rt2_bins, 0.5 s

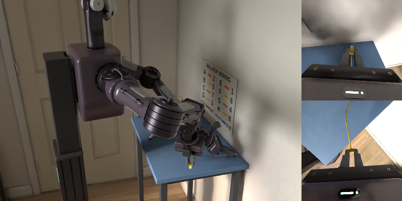R 353 -277 82, 18 17 -97, 68 -73 0, 12. L 617 -201 15, 78 -30 -54, -36 -93 0, 12. Base. Camera -170 -1166 789, 34 86 -38, 93 -37 -2

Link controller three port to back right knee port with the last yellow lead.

0 128 128 128 128 128 128 255 122 130 143 129 129 129 255 128 128 128
